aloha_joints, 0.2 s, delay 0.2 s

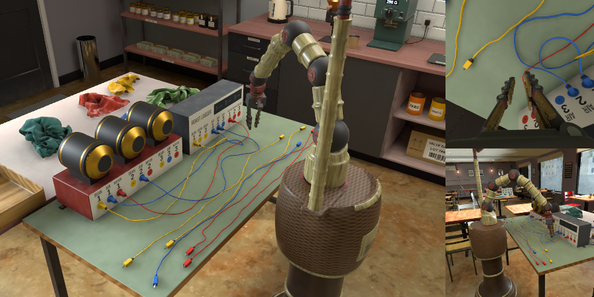R joints 30 24 35 80 -2 31 10, 598 -333 93, 14 -11 -98, 61 79 0, 24. Torso joints 307. Base. Camera -507 1333 1135, 53 -68 -51, -78 -62 1
[0.523, 0.413, 0.617, 1.399, -0.039, 0.533, 0.167, 0.18, 0.307, 0.000, 0.000, 0.000]

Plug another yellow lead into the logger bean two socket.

[0.592, 0.384, 0.644, 1.431, -0.134, 0.513, 0.492, 0.18, 0.307, 0.000, 0.000, 0.000]
